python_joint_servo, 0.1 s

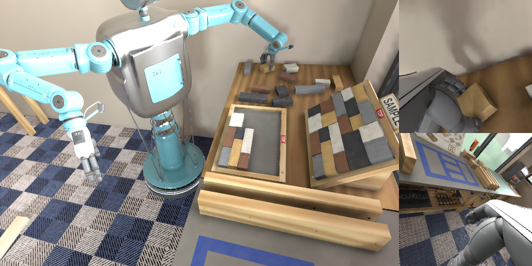R joints 58 111 -60 133 58 -54 66, 380 -475 164, 0 0 -100, 91 -42 0, 96, tips 15 -12 123, 21 106 124, 4 106 125. L joints 91 84 -113 74 78 -91 150, 275 674 17, 0 1 -100, 91 -40 0, 50, tips 15 -15 124, 21 -79 125, 4 -80 125. Torso joints 262. Base. Camera 1005 -527 715, -58 46 -67, 69 72 -10
right.servo_j([1.014, 1.940, -1.052, 2.321, 1.019, -0.934, 1.159])
right.gripper.move(0.096)
right.move_thumb(0.015, -0.012, 0.123)
right.move_index(0.021, 0.106, 0.124)
right.move_middle(0.004, 0.106, 0.125)
left.servo_j([1.581, 1.468, -1.966, 1.292, 1.353, -1.589, 2.610])
left.gripper.move(0.050)
left.move_thumb(0.015, -0.015, 0.124)
left.move_index(0.021, -0.079, 0.125)
left.move_middle(0.004, -0.080, 0.125)
torso.move(0.262)
base.move(0.000, 0.000, 0.000)

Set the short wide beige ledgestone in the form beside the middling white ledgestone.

right.servo_j([1.014, 1.941, -1.054, 2.320, 1.019, -0.931, 1.159])
left.servo_j([1.607, 1.493, -1.942, 1.320, 1.332, -1.634, 2.605])
left.gripper.move(0.035)
left.move_thumb(0.017, -0.044, 0.117)
left.move_index(0.021, -0.059, 0.121)
left.move_middle(0.004, -0.069, 0.123)
